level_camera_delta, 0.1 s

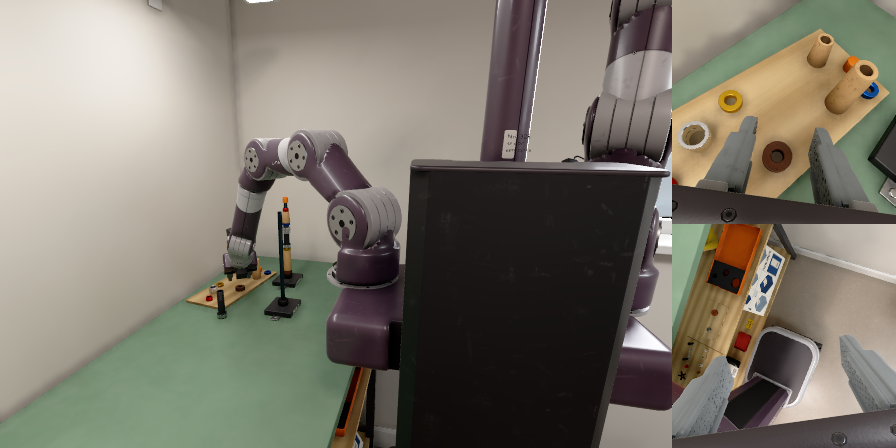R 472 216 738, -30 90 32, 93 20 31, 94. L -309 443 1058, -25 69 68, 94 0 35, 47. Base. Camera 504, 0 25 97, 100 0 0

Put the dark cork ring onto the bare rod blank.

R500500500500500500500 L499522500500500500500 B500500500
